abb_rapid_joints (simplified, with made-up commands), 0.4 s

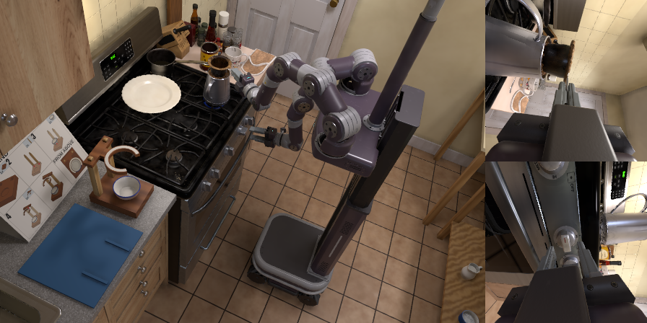R joints -23 109 43 41 23 -91 -86, 431 -128 854, 98 -1 -20, 20 1 98, 44. L joints -32 63 27 77 -5 -77 92, 576 -153 1157, 80 -60 -1, 1 0 100, 6. Torso joints 957. Base. Camera 110 1329 2355, 15 -64 -76, -92 -37 13
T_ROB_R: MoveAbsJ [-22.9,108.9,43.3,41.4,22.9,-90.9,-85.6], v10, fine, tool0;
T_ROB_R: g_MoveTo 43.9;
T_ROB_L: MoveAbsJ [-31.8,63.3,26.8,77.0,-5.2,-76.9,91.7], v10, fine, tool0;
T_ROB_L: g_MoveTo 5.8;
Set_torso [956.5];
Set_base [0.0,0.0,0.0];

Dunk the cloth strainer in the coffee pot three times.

T_ROB_R: MoveAbsJ [-22.9,108.8,43.3,41.5,22.9,-90.9,-85.6], v10, fine, tool0;
T_ROB_L: MoveAbsJ [-31.7,45.7,26.6,88.5,-5.5,-71.2,92.3], v300, fine, tool0;
T_ROB_L: g_MoveTo 0.4;
Set_base [0.1,0.1,0.0];
